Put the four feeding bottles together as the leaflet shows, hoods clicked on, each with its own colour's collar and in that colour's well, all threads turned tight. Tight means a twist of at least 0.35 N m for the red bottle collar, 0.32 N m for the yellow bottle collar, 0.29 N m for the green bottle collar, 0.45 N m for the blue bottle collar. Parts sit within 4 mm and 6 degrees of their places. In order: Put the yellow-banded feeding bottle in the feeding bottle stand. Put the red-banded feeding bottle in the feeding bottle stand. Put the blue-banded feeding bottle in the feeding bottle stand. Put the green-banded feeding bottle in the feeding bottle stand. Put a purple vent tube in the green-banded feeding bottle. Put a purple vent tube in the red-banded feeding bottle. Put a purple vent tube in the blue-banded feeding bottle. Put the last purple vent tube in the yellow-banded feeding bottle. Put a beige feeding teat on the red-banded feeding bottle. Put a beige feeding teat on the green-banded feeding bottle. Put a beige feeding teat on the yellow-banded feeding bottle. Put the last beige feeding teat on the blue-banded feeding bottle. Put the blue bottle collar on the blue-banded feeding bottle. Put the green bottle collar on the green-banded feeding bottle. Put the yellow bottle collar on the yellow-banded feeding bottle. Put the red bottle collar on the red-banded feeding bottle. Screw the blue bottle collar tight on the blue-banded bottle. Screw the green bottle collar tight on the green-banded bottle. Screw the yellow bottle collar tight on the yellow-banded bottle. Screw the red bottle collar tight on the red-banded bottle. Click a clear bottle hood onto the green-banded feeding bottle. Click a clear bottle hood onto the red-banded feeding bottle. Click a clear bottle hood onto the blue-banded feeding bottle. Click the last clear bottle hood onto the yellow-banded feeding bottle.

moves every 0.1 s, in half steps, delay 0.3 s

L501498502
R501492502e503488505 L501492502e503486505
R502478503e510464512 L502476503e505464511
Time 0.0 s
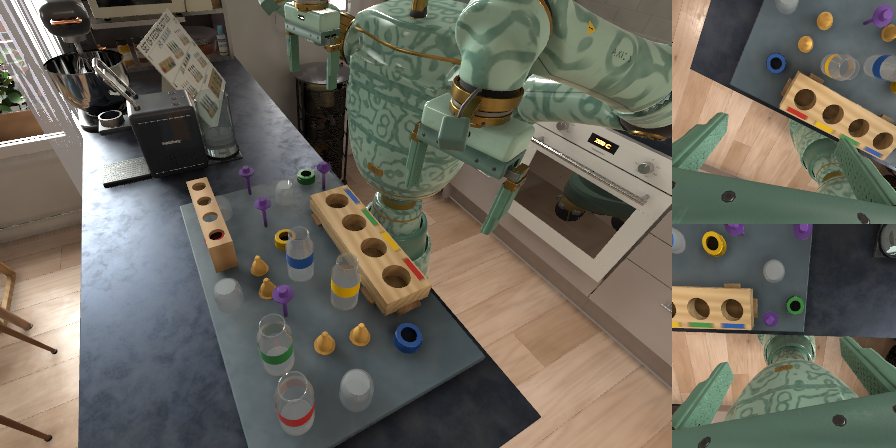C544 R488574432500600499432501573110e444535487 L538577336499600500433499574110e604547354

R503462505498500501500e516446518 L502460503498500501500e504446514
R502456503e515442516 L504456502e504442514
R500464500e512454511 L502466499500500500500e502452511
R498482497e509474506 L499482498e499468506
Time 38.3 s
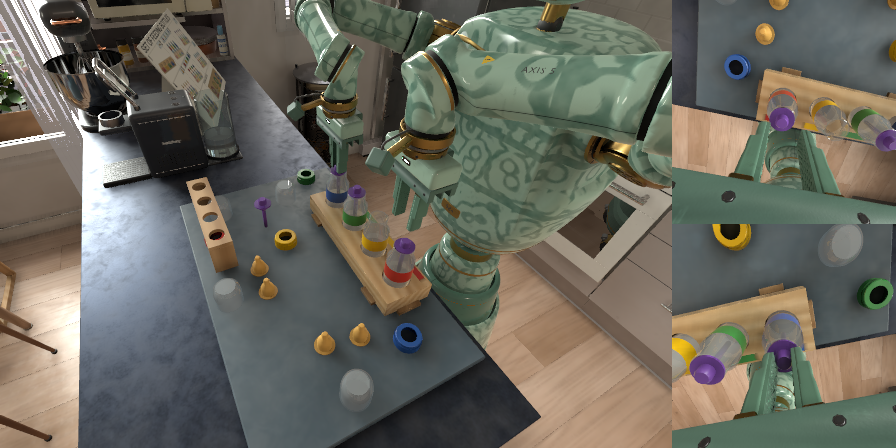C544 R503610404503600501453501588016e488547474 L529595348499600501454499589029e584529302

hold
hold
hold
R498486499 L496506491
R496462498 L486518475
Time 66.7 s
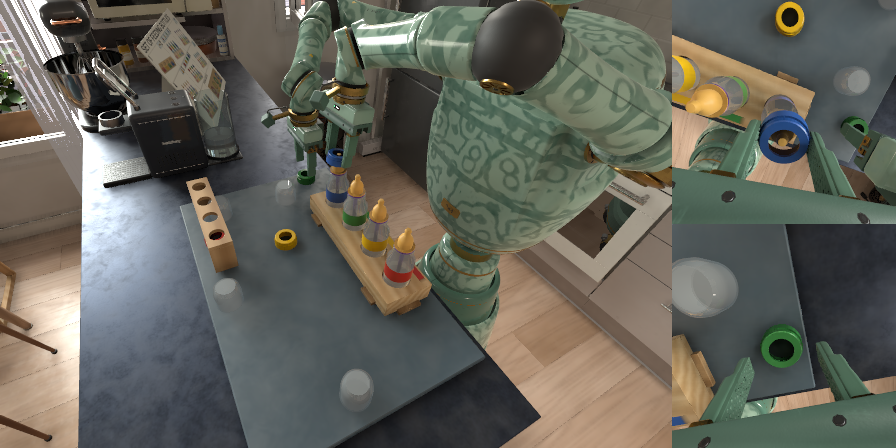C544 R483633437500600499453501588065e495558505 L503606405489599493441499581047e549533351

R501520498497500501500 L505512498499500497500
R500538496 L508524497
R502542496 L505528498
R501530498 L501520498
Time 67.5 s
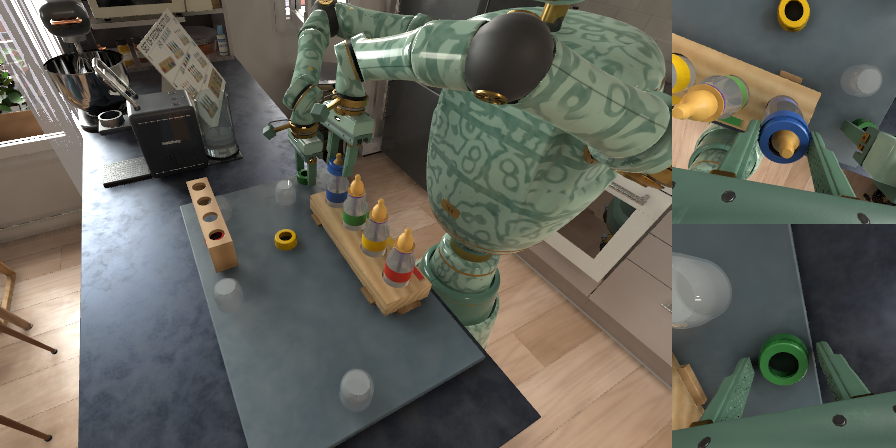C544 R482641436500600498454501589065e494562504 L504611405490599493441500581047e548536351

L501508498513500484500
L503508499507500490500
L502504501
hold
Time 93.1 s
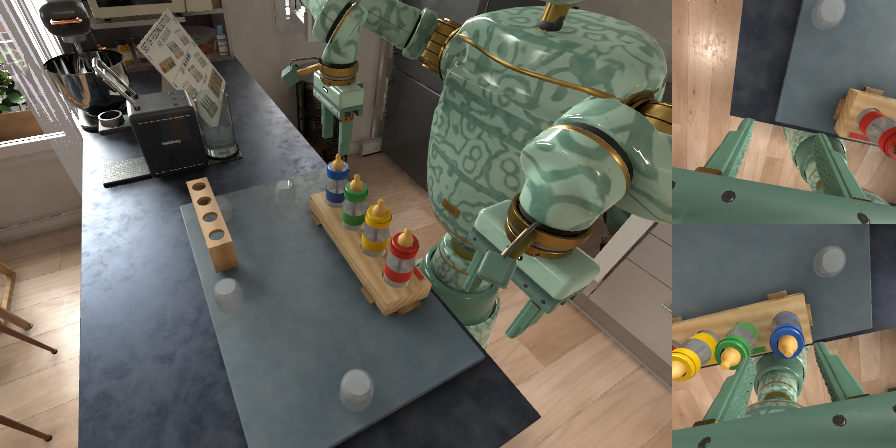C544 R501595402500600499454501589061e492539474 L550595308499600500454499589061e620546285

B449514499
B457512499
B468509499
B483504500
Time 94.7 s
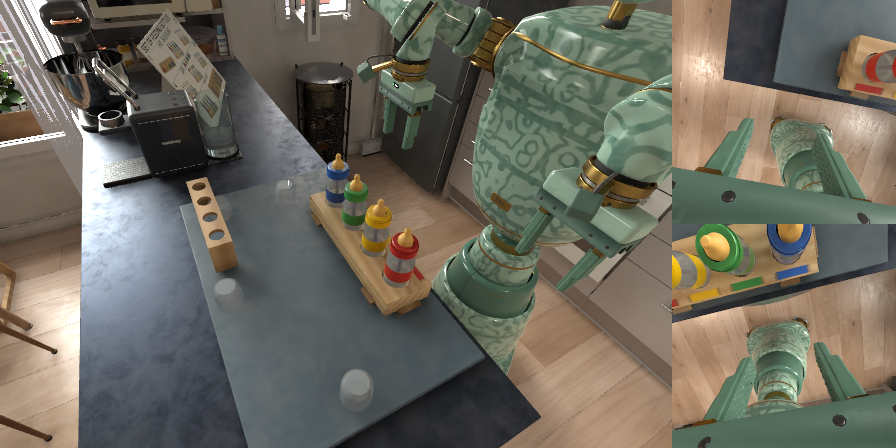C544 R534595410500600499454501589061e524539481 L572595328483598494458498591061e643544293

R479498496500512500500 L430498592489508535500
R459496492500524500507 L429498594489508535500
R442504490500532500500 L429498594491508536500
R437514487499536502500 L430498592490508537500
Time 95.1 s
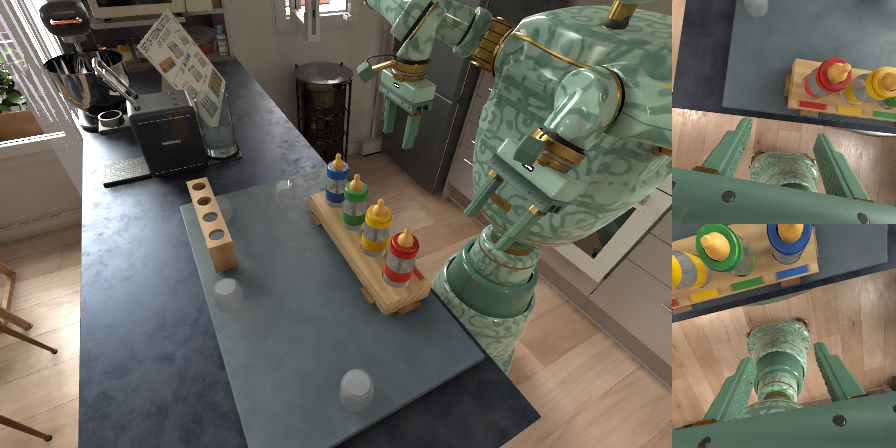C544 R533595410500600499455500589061e524539481 L557596347460591488463496593064e627540298

R435520487499538502500 L430496592488510537500
R435522487499538502500 L430496592488510537500
R434526488499538502500 L432496593489508535500
R434530488499536502500 L432496593489508535500
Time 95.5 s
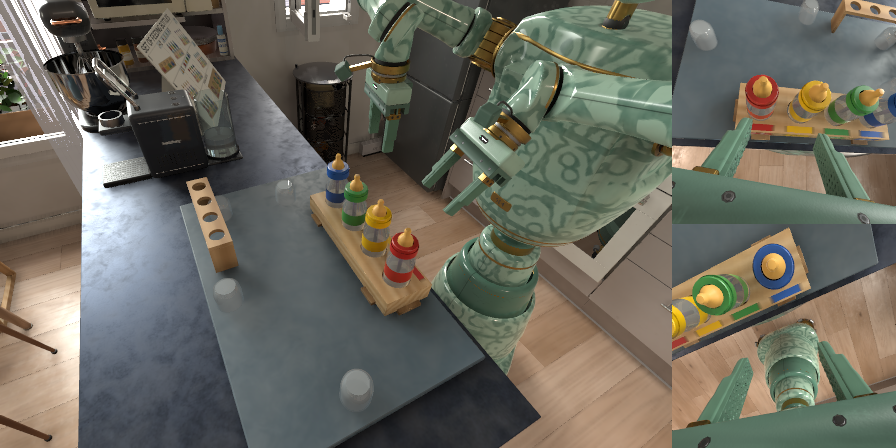C544 R523596408500600499474501597068e523540480 L543596365439578484469495595064e607537311

R445530489499530502500 L432496593488508537500
R460530490 L433500594488508537500
R479518496499468502500 L438516589490508533500
R494506499499420502500 L445536580491508531500
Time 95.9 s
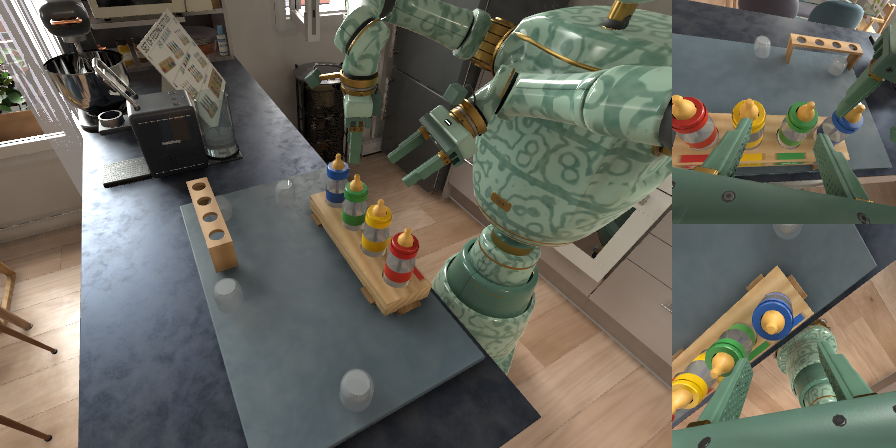C544 R509601405500600499501501600068e522544476 L528595384422559482476497597064e590539329

R500498500499394502500 L463566555493506521500e463594553
R503498499500396500500 L482590531495504513500e476628519
R501500498500432500500 L494604511e492646494
R501500498500474500500 L502604501e506634489
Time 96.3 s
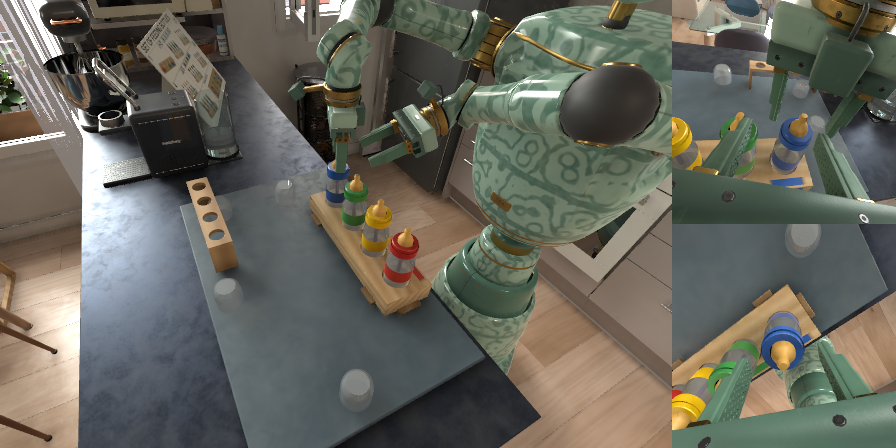C544 R503605404500600499482501598068e521546474 L515599402410539483481499598064e579548348

L503586499e510598494
L503562499e510564498
L503534499e507534499
L503514499
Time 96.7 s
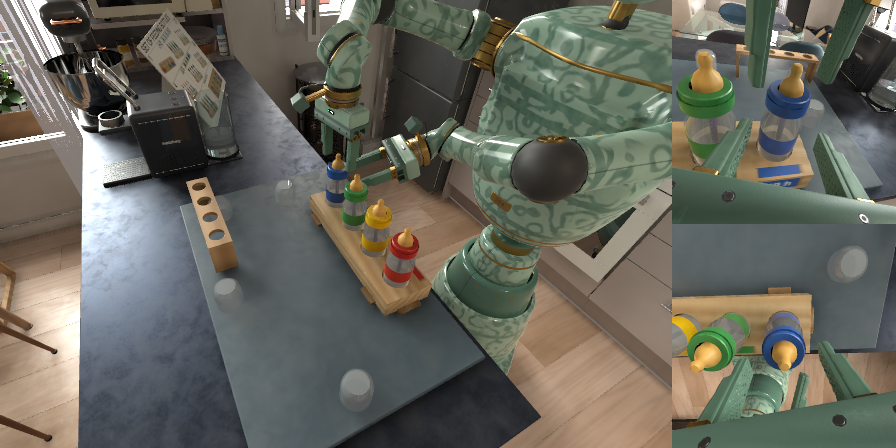C544 R503606404500600499437501578068e521545474 L512618406407534483482499598064e576574349

hold
hold
R500516500 L474500493501502498500
R501534498 L450502488503502499500
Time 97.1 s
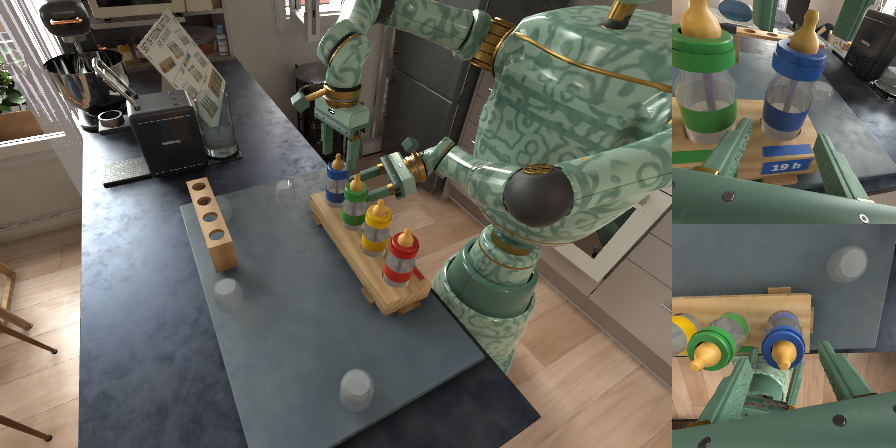C544 R503605404500600499437501578068e521545474 L513627406407533483482500598064e578583349

R501536498 L448502487
R500524500 L463500492
R502512501 L479496498e496488507
R502506501 L489498499
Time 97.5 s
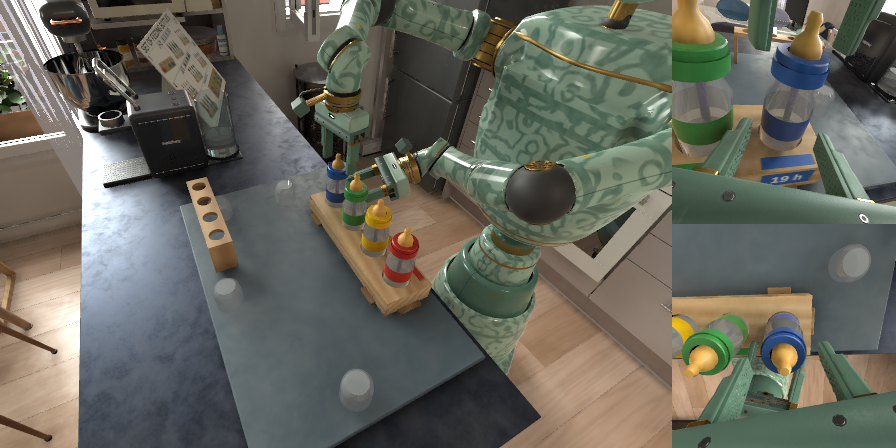C544 R503609404500600499437501578068e521547474 L507627405407534484483499598064e577582350

R502502501
hold
hold
R502498501500500500468 L502498501500500500475
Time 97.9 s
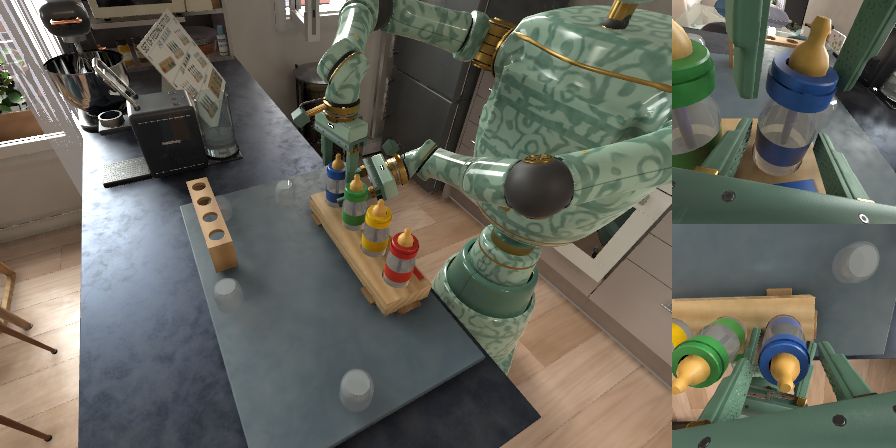C544 R503612404500600499437501578068e520549473 L502627404407534484483498599064e577580351

hold
hold
hold
R500498500500502500500
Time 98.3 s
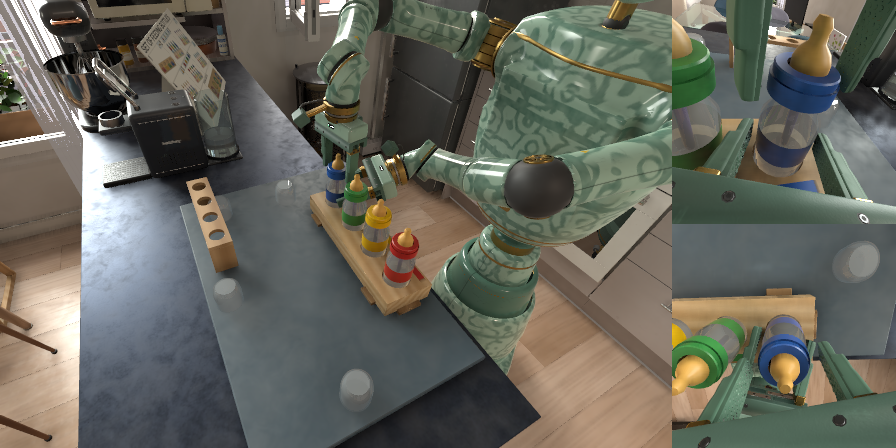C544 R503613404500600499437501578066e520549474 L502627404407534484483498599051e577580351

R500500500500516500500
R501502498500534500500
R503504499500568500500
R503504499500596500500 L502498501500498500500
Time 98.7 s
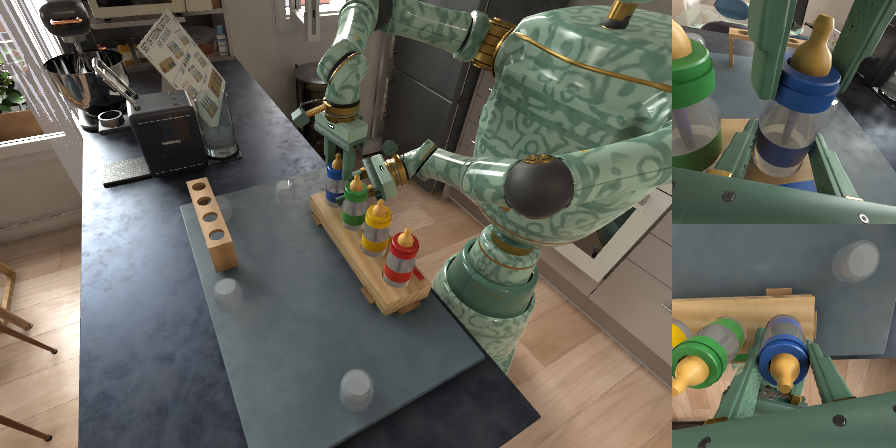C544 R503613404500600499438501579047e520549474 L502627404407534485483498599051e577580351

R502504501500612500500 L500498500500496500500
R502502501500616500500 L500498500500494500500
R502502501500616500500 L503498499500492500500
R502502501500616500500 L503498499500492500500
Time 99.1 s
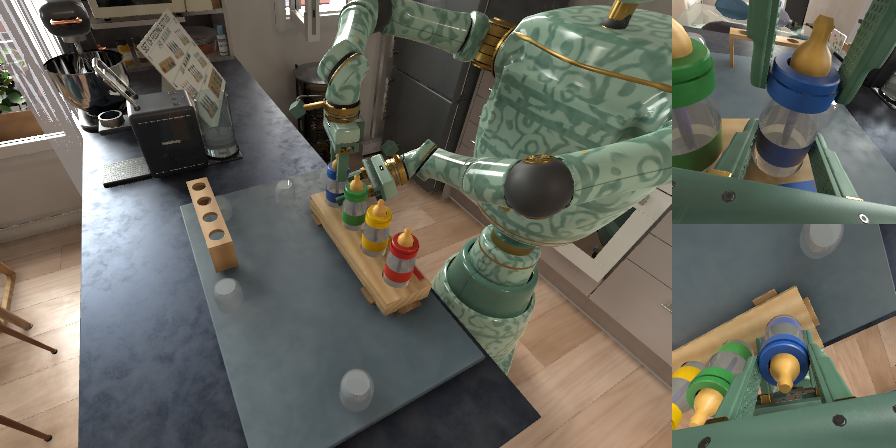C544 R503613404500600499487501599047e520550473 L502627404407534484482498598051e577580351

R502502501500616500500 L500498500500492500500
R502502501500616500500 L500498500500492500500
R502502501498616499500 L501498498500492500500
R502502501498614499500e496524500 L501498498500492500500
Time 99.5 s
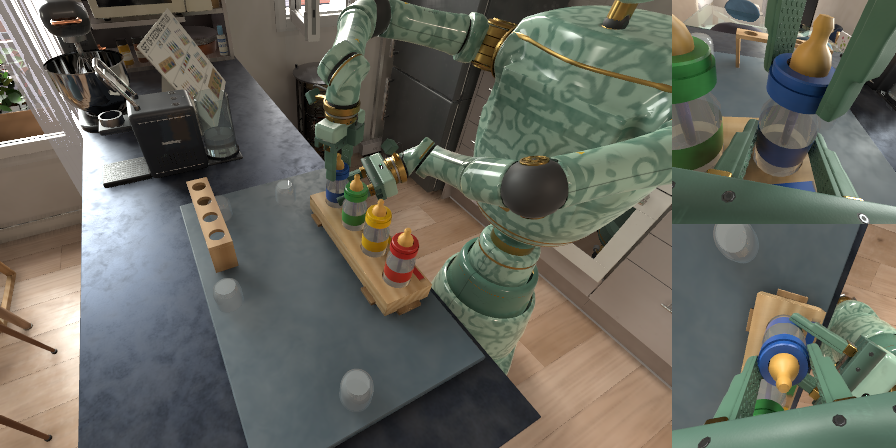C544 R503613404500600499564501577047e520552473 L502627404408534479477498597051e577582353

R502502501500614500500 L500498500500492500500
R502502501500614500500 L500498500501492498500
R504502500500616500500 L500498500501492498500e503522508
R504502500500616500500 L501498498500492500500e505526507
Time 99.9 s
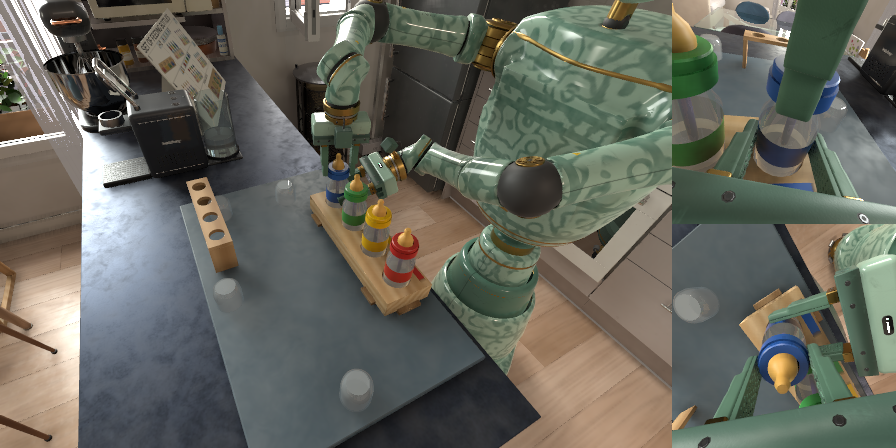C544 R503613404500600499600500505047e519556474 L502627404410534474472499596051e577583355

R504502500500614500500 L501498498500492500500e504520509
R503502499500616500500 L500498500500492500500
R504502500500616500500 L500500500500492500500
R504502500498614499500 L500498500500492500500
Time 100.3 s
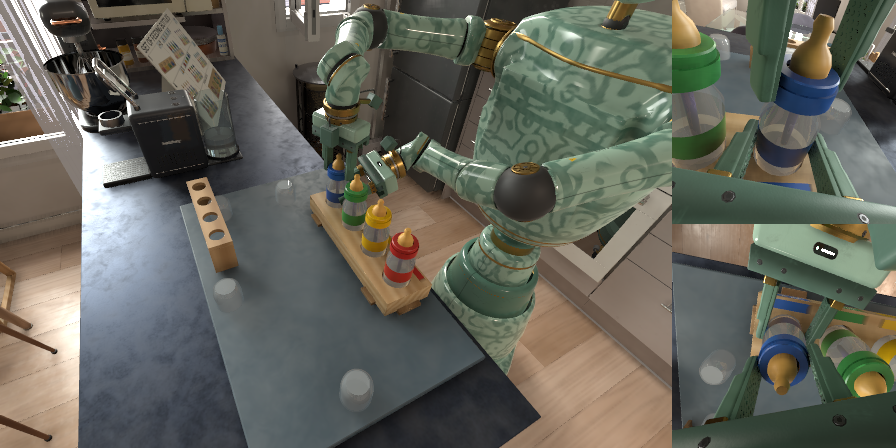C544 R503613404500600499571500430047e519559474 L502627404411534469466498594051e577587357

R504502500498614499500 L499498502501492498500
R503502499501614498500 L499498502501492498500
R504500500501614498500 L500498500501494498500
R505500498500614500500e500532496 L500498500498494499500
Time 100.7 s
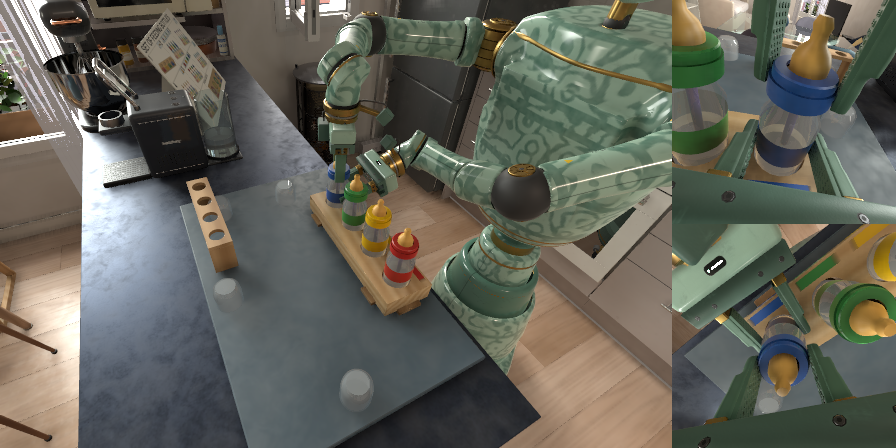C544 R503613404500600499496499400047e518563474 L502627403413534463460498592051e578590359

R504500500500614500500 L501498503498492499500
R504502500500614500500 L501500503498492499500
R504500497498614499500 L501498503498494499500e504518513
R504500497498616499500 L502498501498494499500e507522513
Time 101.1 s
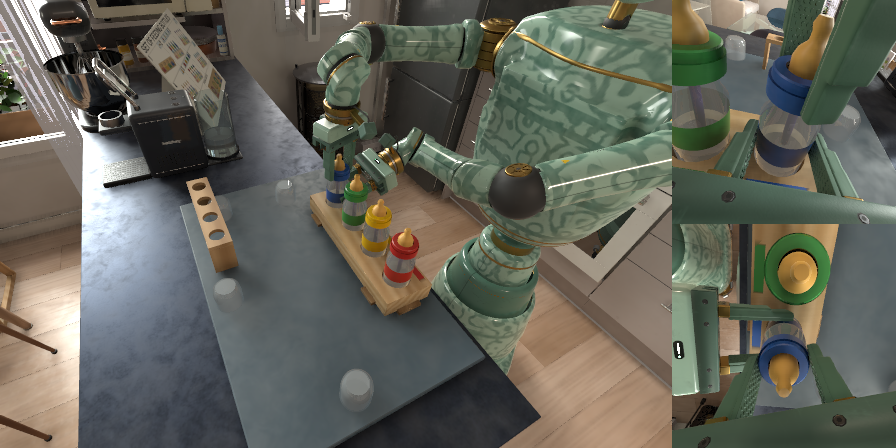C544 R503613404500600499424499435047e518568473 L502627403416534459455498589051e578591362

R504500497501616498500 L501498503498494499500
R504500497501614498500 L501498503500494500500
R505500498500612500500 L501498503498494499500
R505500498500608500500e506536489 L501498503497494501500
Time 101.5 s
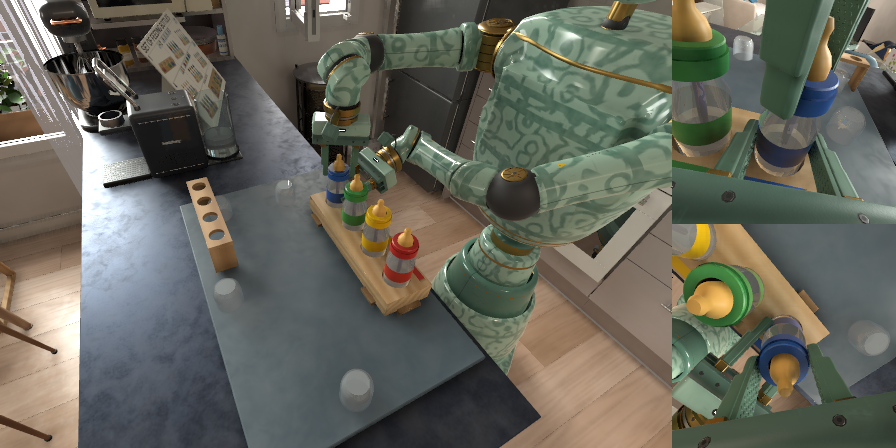C544 R503613404500600499401500513047e519573473 L502627403418535454450498587051e579594365

R505500498498570499500 L501500503498496499500
R504500497499526497500
hold
L501498503
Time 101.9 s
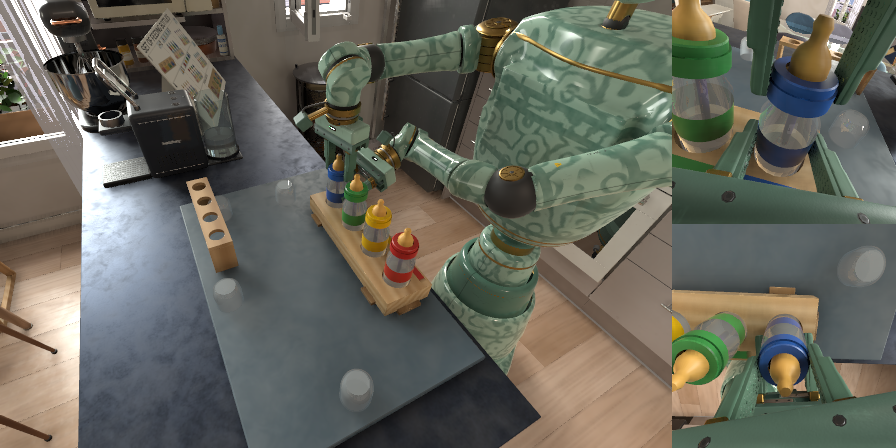C544 R503613404500600500438500578047e519579471 L502627403421535450446498584051e579596368

R504498500500500500515
hold
R503500499
hold
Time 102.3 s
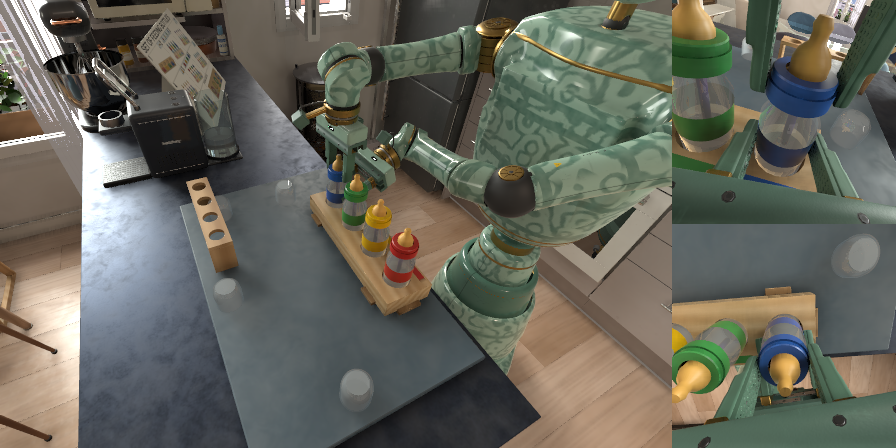C544 R503613404500600499442501581047e520580470 L502627403421535449445498584051e579596368

R501500498498492499500
R502498501500454500500
R502498501500414500500
R500498500500394500500
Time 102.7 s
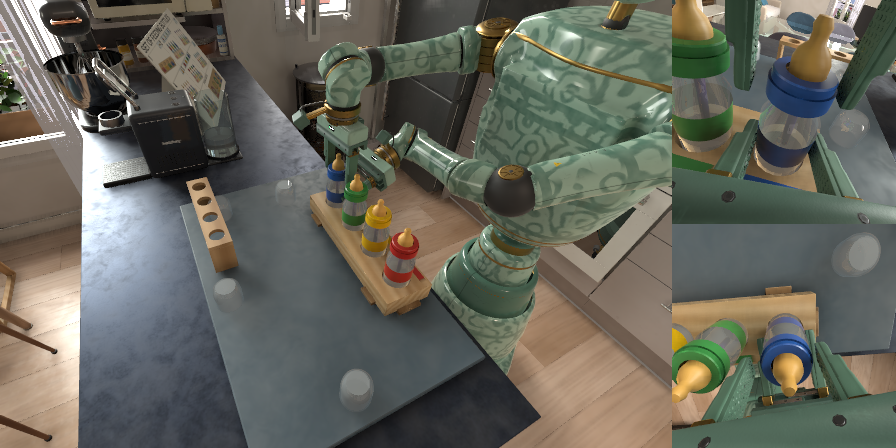C544 R503613404500600499442501581062e520580470 L502627403421535450446499584051e579596368

R500498500498390499500
R499498502498390499500
R501498503500388500500
R502498501500390500500
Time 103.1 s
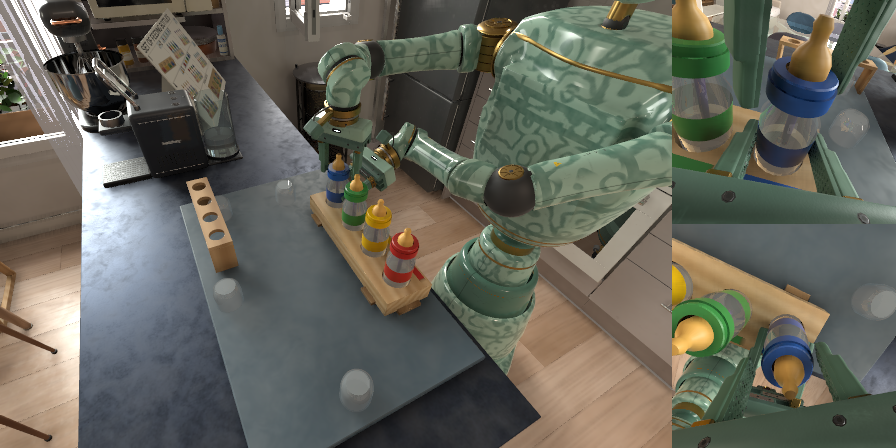C544 R503613404500600499406500534062e519577471 L502627403421535450446499584051e579596368

R501498498500390500500
R500498500500388500500
R499498502498388499500
R501498503498390499500
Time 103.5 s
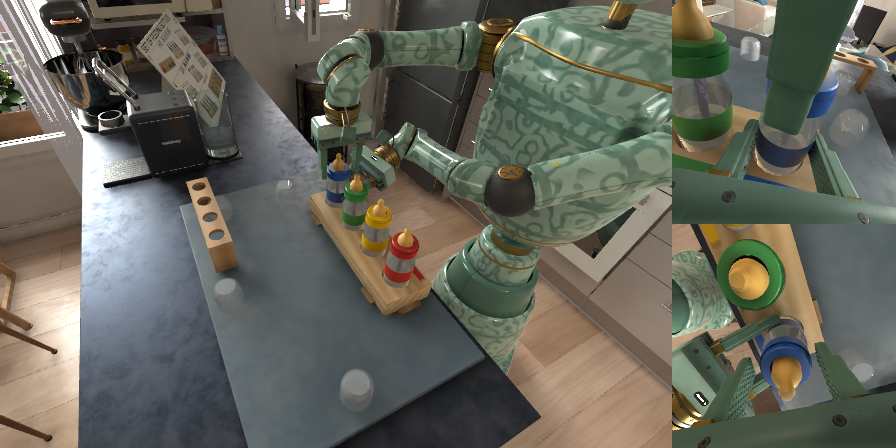C544 R503613404501600499410500456062e518571473 L502627403421535450446499584051e579596368

R502498501499390502500
R502498501499390502500
R500498500500390500500
R500498500500390500500
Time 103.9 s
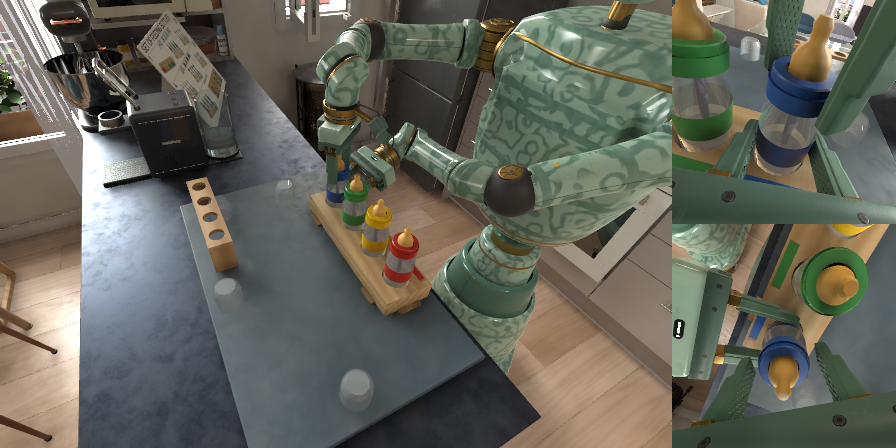C544 R503613404501600499469500405062e518566474 L502627403421535450446499584051e579596368

R500500500500390500500
R500498500500388500500
R502498501500390500500
R502498501498390499500
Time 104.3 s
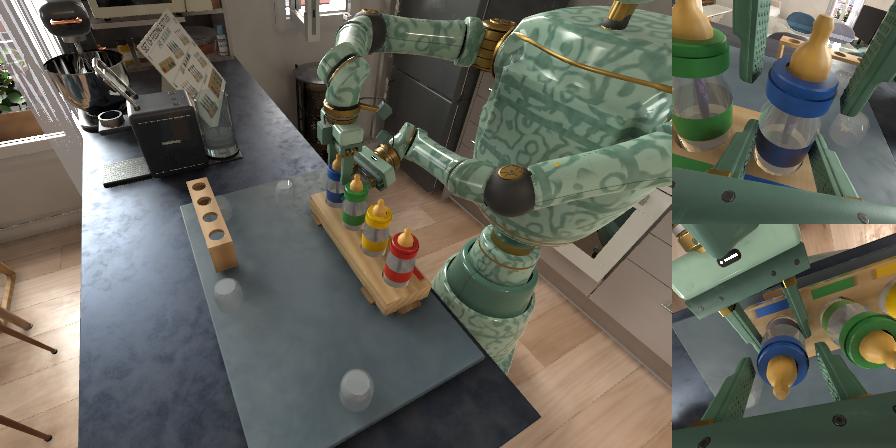C544 R503613404500600499547499412062e518562474 L502627403421535450446499584051e579596368

R500498500498390499500
R500498500500388500500
R500498500500390500500
R502498501500390500500
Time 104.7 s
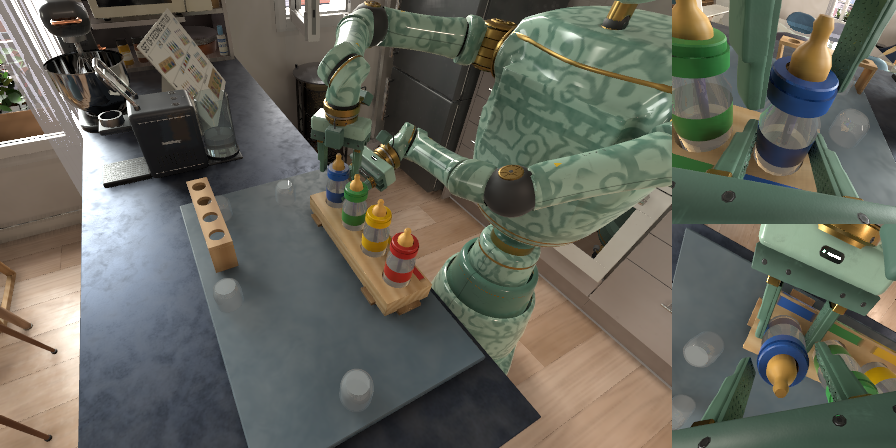C544 R503613404500600499596499472062e519558474 L502627403421535450446499584051e579596368

R502500501500388500500
R500498500500390500500
R500498500500390500500
R500498500500388500500
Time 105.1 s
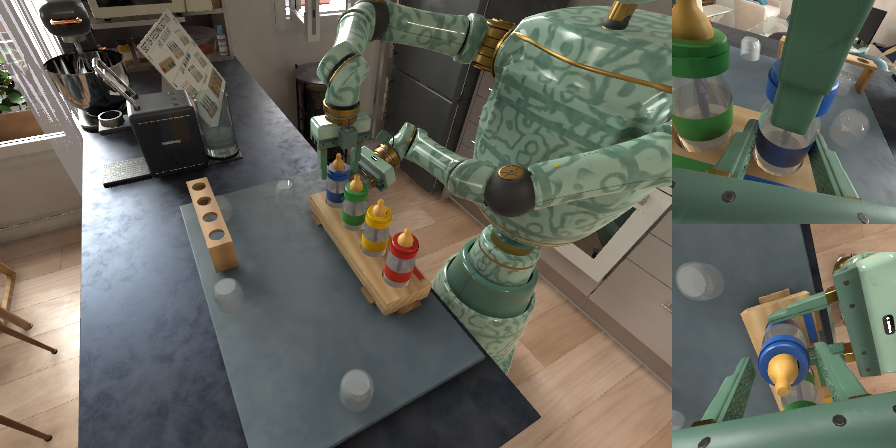C544 R503613404500600499587500549062e519555474 L502627403421535450446499584051e579596368

R502498501500388500500
R502500501500390500500
R502498501500390500500
R500498500500390500500
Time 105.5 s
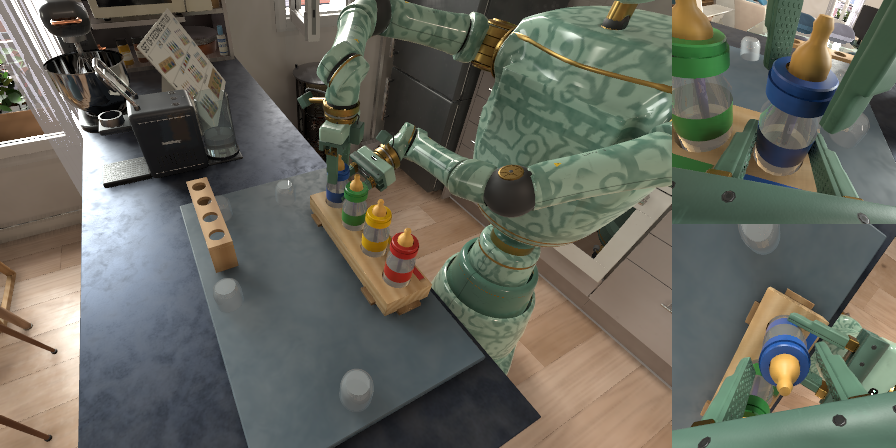C544 R503613404500600499525501597062e520552474 L502627403421535450446499584051e579596368

R500498500500396500500
R502498501500434500500
R502498501500474500500
hold
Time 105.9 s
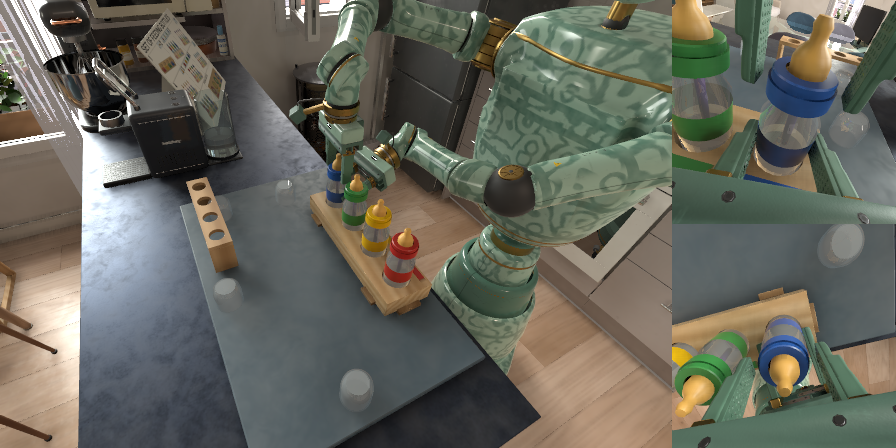C544 R503613404500600499449501586062e520549473 L502627403421535450446499584051e579596368

hold
R503502499502502501505
R504502497502500501473
R503502499500500500500
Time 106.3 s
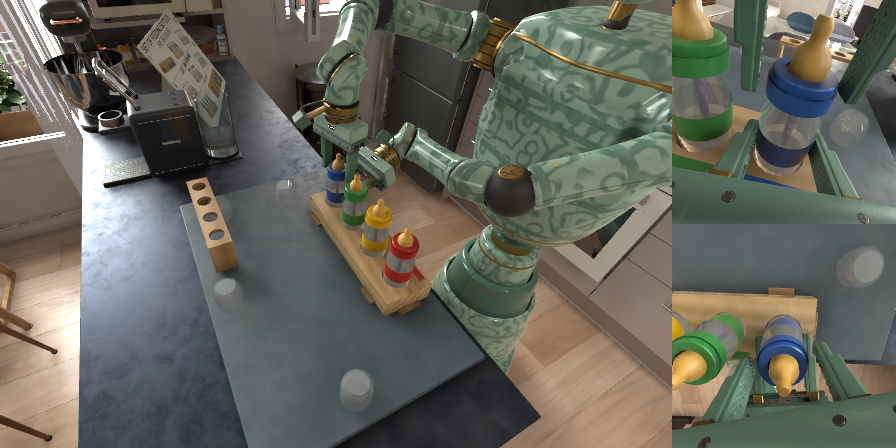C544 R503613404500600499432501573062e520549473 L502627403421535450446499584051e579596368

hold
hold
R502500501500502500500
R501502498500516500500
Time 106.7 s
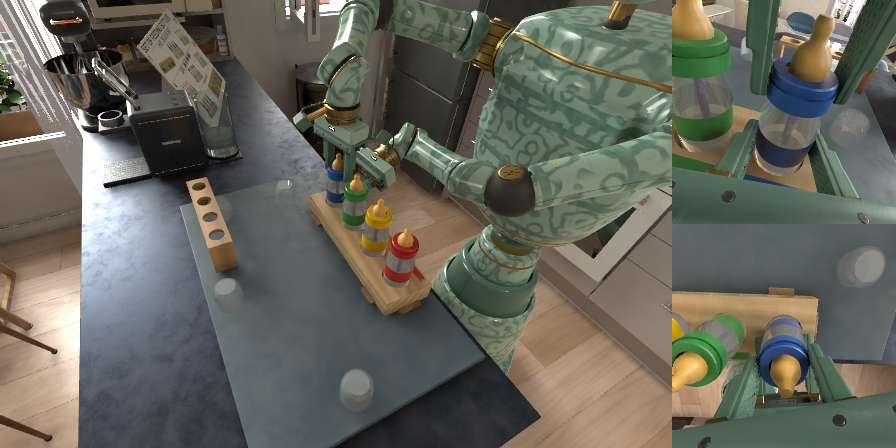C544 R504614403500600499432501574048e520549473 L502628403421535450446499584051e579596368

R501502498500536500500
R503504499500568500500
R502504501498596499500
R502504501498610499500
